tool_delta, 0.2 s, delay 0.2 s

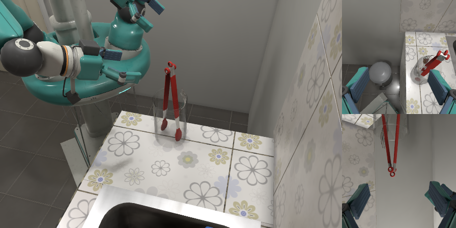R -103 396 562, 79 42 46, -51 1 86, 96. L -43 364 732, 73 65 -20, -26 0 -97, 96. Camera 694, -1 70 71, 100 1 0

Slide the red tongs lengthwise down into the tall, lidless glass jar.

R496500490500500500500 L500500500500500500500
